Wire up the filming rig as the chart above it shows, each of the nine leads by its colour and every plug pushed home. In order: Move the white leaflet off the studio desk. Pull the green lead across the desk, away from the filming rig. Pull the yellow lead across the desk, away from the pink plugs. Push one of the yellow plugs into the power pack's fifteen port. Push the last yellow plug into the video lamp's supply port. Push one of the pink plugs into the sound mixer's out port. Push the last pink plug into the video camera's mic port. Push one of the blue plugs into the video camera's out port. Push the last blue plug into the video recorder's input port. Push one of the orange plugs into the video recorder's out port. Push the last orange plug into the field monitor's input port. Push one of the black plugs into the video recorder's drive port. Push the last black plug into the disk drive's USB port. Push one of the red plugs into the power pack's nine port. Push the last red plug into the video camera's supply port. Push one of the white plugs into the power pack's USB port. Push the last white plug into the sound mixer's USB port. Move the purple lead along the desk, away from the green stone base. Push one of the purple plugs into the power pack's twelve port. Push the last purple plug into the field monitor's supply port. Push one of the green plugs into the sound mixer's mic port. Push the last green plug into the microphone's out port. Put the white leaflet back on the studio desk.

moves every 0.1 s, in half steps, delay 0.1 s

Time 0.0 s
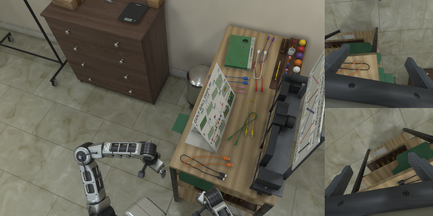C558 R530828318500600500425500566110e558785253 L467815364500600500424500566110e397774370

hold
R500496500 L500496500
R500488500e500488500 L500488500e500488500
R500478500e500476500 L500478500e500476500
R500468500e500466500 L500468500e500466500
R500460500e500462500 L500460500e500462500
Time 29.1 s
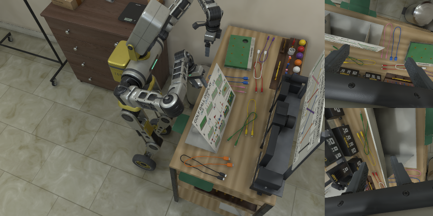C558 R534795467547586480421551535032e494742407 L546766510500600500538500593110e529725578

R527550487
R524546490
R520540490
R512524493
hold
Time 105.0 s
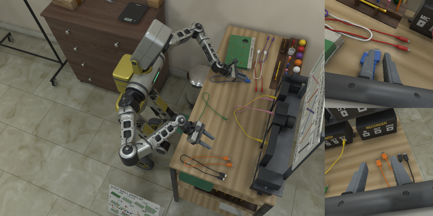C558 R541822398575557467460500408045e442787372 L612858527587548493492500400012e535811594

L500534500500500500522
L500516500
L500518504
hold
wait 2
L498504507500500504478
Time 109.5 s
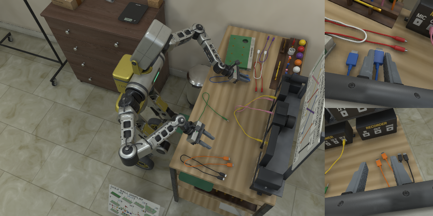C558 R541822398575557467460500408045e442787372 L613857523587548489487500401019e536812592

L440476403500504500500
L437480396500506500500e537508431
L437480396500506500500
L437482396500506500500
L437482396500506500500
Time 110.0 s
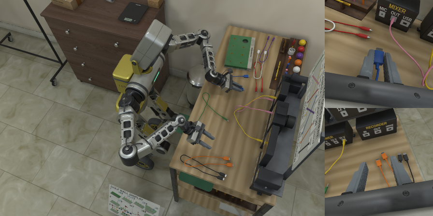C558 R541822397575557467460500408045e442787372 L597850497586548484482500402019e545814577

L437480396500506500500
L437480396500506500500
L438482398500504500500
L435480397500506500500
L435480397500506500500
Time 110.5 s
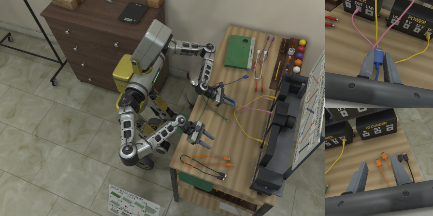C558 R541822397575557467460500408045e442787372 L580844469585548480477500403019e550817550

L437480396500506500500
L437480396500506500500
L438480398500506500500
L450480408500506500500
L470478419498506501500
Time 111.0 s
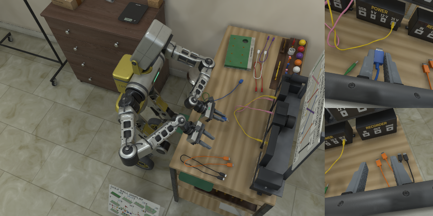C558 R541822397575557467460500408045e442787372 L562839440584548476472501404019e544816520

L502476439498508501500
L532476457500508500500
L568474482500508500500
L594474499500506500500
L613474509500506500500
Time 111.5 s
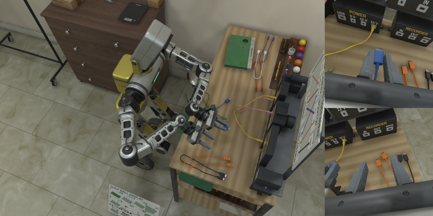C558 R541822397575557467460500408045e442787372 L566832425582549471467501406019e541811510

L617472514497508499500
L615472514497508499500
L608476513500506500500
L588488504
L565498496
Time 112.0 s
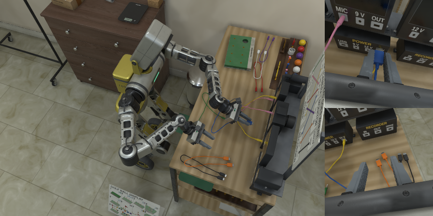C558 R541822398575557467460500408045e442787372 L597825428580549466461500408019e546806518

L549508487499502498500
L540512486
L522510491
hold
L500502500
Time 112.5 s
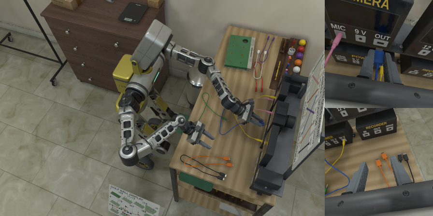C558 R541822397575557467460500408045e442787372 L610827425580548465460500408019e544805513

hold
hold
L509500496
L519500493
L519500493
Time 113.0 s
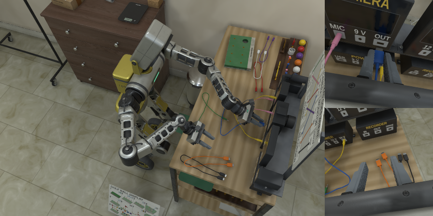C558 R541822398575557467460500408045e442787372 L611827425580548465460500408019e543805512

L514500492
L515498494
L515500494
L517500493
L519500494
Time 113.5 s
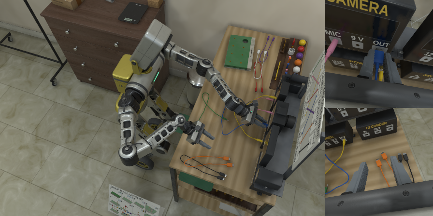C558 R541822398575557467460500408045e442787372 L614827423580549465460500408019e541804508

hold
hold
hold
L504500500
L501500502
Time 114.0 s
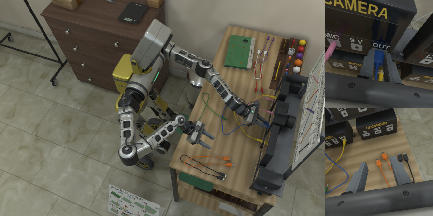C558 R541822398575557467460500408045e442787372 L615827423580549465460500408019e540803506

L499500503
hold
hold
L499500503500498500510
L501500502500498500509
hold
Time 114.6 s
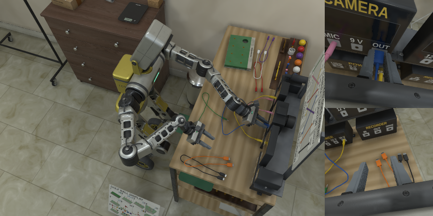C558 R541822397575557467460500408045e442787372 L615827423580548465460500408024e540804507

hold
hold
hold
R501502504500498500530 L497498499
R510506524497488493500 L483486507
R522514549496474484500 L467470515501500502517
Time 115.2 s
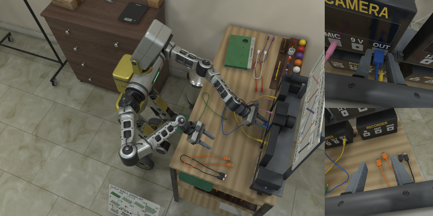C558 R541823398576556469462500408063e442787372 L615827423581548465460500408028e540804507

R533520577494460474500 L455462522e525484542
R541526598494448470500 L446460528
R544528612496440469500 L452468552501500502500
R547532617500438472500 L462478578501500504500
R548534621503436480500 L479494599
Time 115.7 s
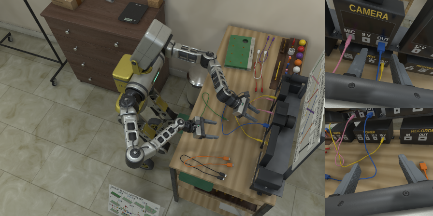C558 R551829423594534505506500400075e447794372 L602817433580549465460500408045e547801520

R548534621502434488500 L493504613501500504500
R551534622499432498500 L500510618502500506500
R551534622496434506500 L500510620
R552532619490436513500 L502510620503498503500
R550530616483438517500 L500512618504498505500
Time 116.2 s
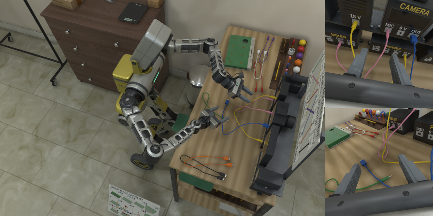C558 R565839456574532559563500422075e468800378 L600817464579551466460500408045e552804550

R548530610476442520500 L500510618
R542528601472446517500 L500508620501500504500
R532522580477456513500 L500510620501500504500
R521516554482470509500 L500508618501500504500
R511506528491486506500 L499508617501500504500
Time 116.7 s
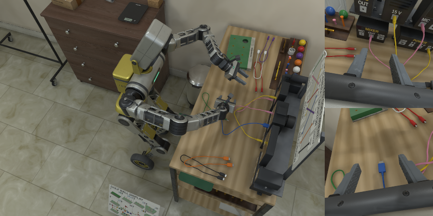C558 R576847482532555577592500461075e499786407 L600820496577554467460500408045e545804581

R504500509496496501500 L499508617501500504500
L499508612501500504500
L499506606501500504500
L499504584
L499504558
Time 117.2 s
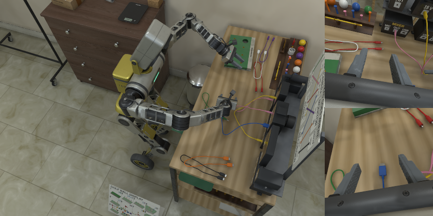C558 R577847485529558576594500465075e502786413 L599822527576557467460500408045e525801606

L501504530
L500502511
hold
hold
R503528507500508500460
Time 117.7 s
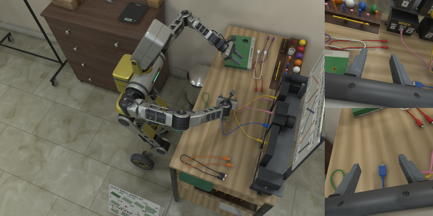C558 R577847485529558576594500465075e502786413 L599822532575557467460500408045e519799611

R504554516500514500460
R505566517500512500460 L502500499
R505562513500510500490
R503550507
R501534504
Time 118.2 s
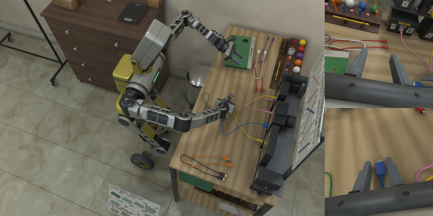C558 R578862488536558574590500456029e504794415 L599822532575557467460500408045e519799611

R500516500
R500504500
R500500500
R500500500500500500471
hold
hold
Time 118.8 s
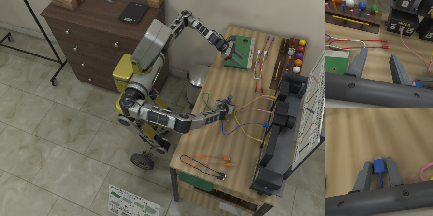C558 R578865488536558573590500456027e504798415 L599822532575557467460500408045e519799611

hold
hold
hold
R497474493
R493450481502502499500
R490444459503510497500
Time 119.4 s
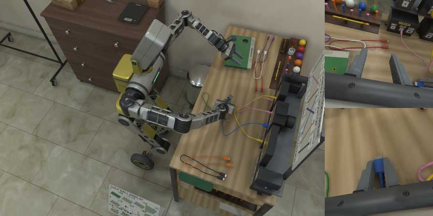C558 R578861487536558573590500456019e504796414 L599822532575557467460500408045e519799611

R488448436507522495500
R485454409512532493500
R482460391514540492500
R481464383512544491500
R481464383509546490500
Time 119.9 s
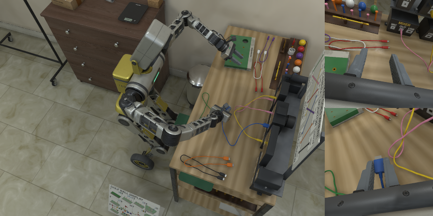C558 R574848464559549565574500433019e490789395 L599822532575557467460500408045e519799611

R483464382507546491500
R482462380506546493500
R482464380502546495500e424486461
R482464378501546497500
R482464378501546502500
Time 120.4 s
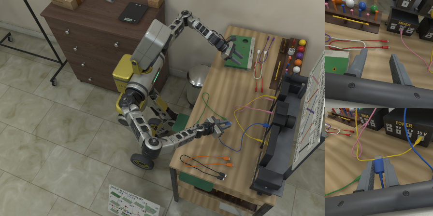C558 R568838431585541534538500407019e468786379 L599822532575557467460500408045e519799611

R485466381500548504500
R501488394498548507500e483472500
R523514411498546512500e517500506
R551550434500546515500e563522518
R570574455501546514500e598530536
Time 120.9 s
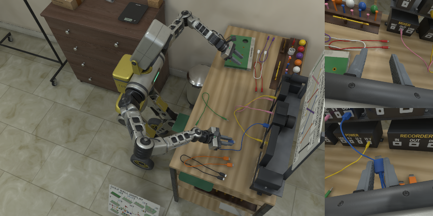C558 R570835402588547495494500400019e460780377 L599822532575557467460500408045e519799611

R577582465501544514500e609532551
R572576469503538514500e597544554
R561558476504526509500e572548545
R550538480502514506500e554534539
R545524482501506502500
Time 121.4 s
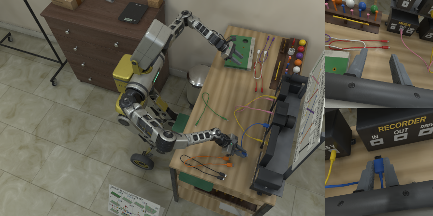C558 R588854393576557469462500408019e484790388 L599822532575557467460500408045e519799611

R540516486
R525508492
hold
hold
hold
R511498496
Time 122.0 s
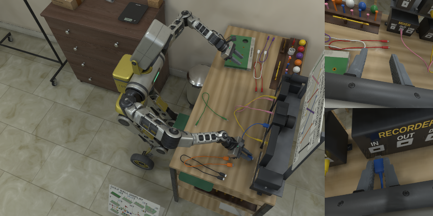C558 R595857390575558468460500408019e490794394 L599822532575557467460500408045e519799611

R520498492
R519500493
R515500494
R513500495
R513500495
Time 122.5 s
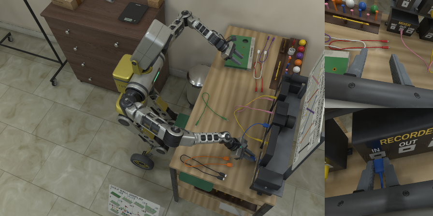C558 R598857389575558468460500408019e493795397 L599822532575557467460500408045e519799611

R517498493
R518498491
hold
hold
R507498497
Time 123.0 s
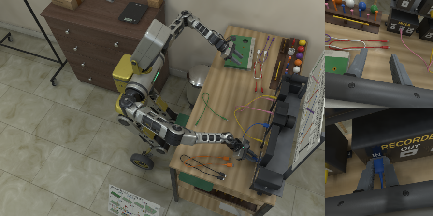C558 R601857388574558468460500408019e494796399 L599822532575557467460500408045e519799611

hold
hold
R502498499
R498498501
R498498501499500498500
hold
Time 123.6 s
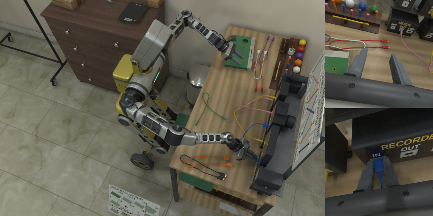C558 R601857388575558468460500408019e494796398 L599822532575557467460500408045e519799611

R498498501
hold
hold
R498498501500500500510
R498498501500500500509
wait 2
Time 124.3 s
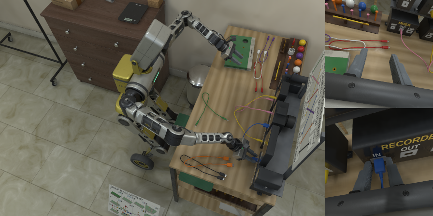C558 R600857388575557467460500408028e494796398 L599822532575557467460500408045e519799611

hold
hold
R493494503
R476480510
R459470512500498500540
R447470508500494500540
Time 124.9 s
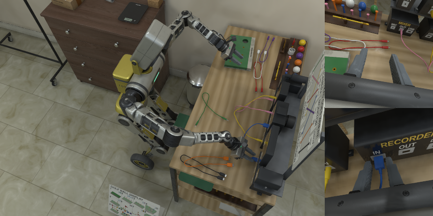C558 R597854389575557468461500408033e492794396 L599822532575557467460500408045e519799611

R432478497500488500526
R412484485500482500500
R398488480501476502500
R395490479501474502500e383498439
R410492484500478500500e396506455
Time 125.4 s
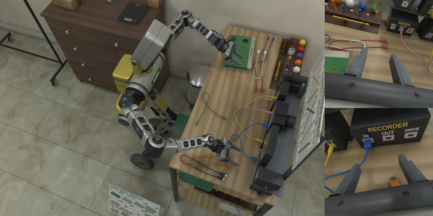C558 R574848387579558480475500403075e471786380 L599822532575557467460500408045e519799611

R433494488500484500500e421500473
R460498492500490500500e449502486
R483498496
hold
hold
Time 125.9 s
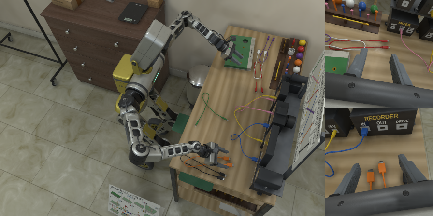C558 R562847384581557488485500401075e453788373 L599822532575557467460500408045e519799611

hold
R500502500
R503506501500500500460
R514526499500498500460
R526548496500498500467
R528562495
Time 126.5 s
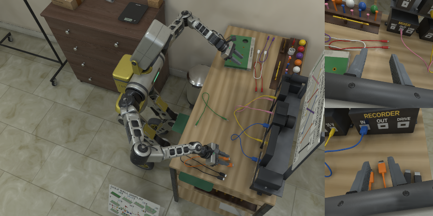C558 R564851384581557488486500401035e455789374 L599822532575557467460500408045e519799611

R521564498
R513552499
R504534500500500500500
R500516500
hold
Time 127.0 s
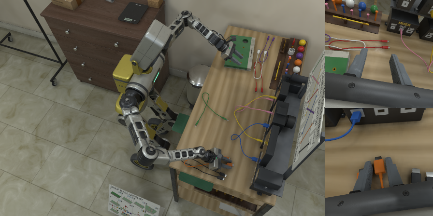C558 R568864384581557489486500401027e461798375 L599822532575557467460500408045e519799611

hold
R500500500500500500473
hold
hold
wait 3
R494478500
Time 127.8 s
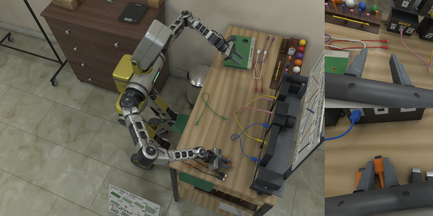C558 R568865384581557489486500401019e461799375 L599822532575557467460500408045e519799611

R491456499500502500500
R505452496500510500500
R529462493500518500500
R559476485500530500500
R575492479500536500500
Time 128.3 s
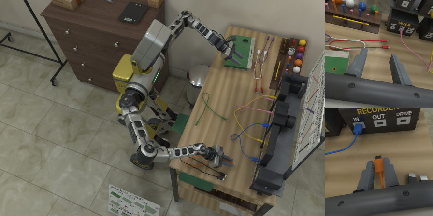C558 R570855383580557483479500402019e462793376 L599822532575557467460500408045e519799611

R570504481500526500500
R555510482500514500500
R542512481
R535512484
R520508492
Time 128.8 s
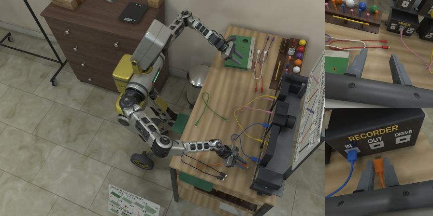C558 R586856378575558468460500408019e480795385 L599822532575557467460500408045e519799611

hold
hold
hold
hold
R509500494
